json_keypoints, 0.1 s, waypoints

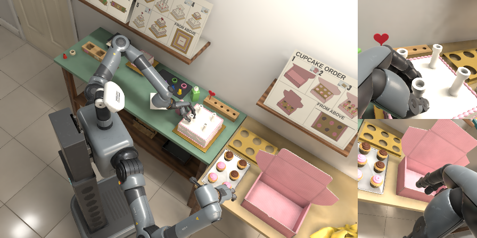R 330 -509 318, 0 0 -100, 100 0 0, 96, tips 17 -13 122, 29 106 123, 6 107 125, -18 107 121. L 543 4 129, 23 -65 -72, -95 -30 -4, 17, tips 17 -30 124, 25 -62 124, 6 -65 125, -13 -42 56. Base. Camera -193 -824 1632, 36 46 -81, 86 -50 10
{"right": {"points": [329.7, -509.3, 437.9, 271.6, -509.2, 317.9, 387.6, -509.2, 317.9], "thumb": [16.8, -12.7, 121.9], "index": [29.1, 106.0, 123.5], "middle": [5.6, 107.0, 124.6], "ring": [-18.0, 106.8, 121.1]}, "left": {"points": [515.2, 82.5, 215.0, 525.4, -1.5, 127.9, 560.4, 9.4, 129.3], "thumb": [16.8, -29.9, 123.8], "index": [24.8, -61.6, 124.5], "middle": [5.6, -64.5, 125.2], "ring": [-13.5, -41.7, 56.4]}, "base": [0.0, 0.0, 0.000]}

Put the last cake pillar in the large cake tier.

{"right": {"points": [329.5, -509.4, 437.9, 271.5, -509.4, 317.9, 387.5, -509.4, 317.9]}, "left": {"points": [515.3, 82.7, 215.0, 521.8, -2.4, 127.8, 563.9, 10.6, 129.4], "thumb": [16.9, -26.5, 123.8], "index": [25.7, -67.2, 124.4], "middle": [5.6, -68.2, 125.2], "ring": [-13.5, -41.2, 59.9]}}
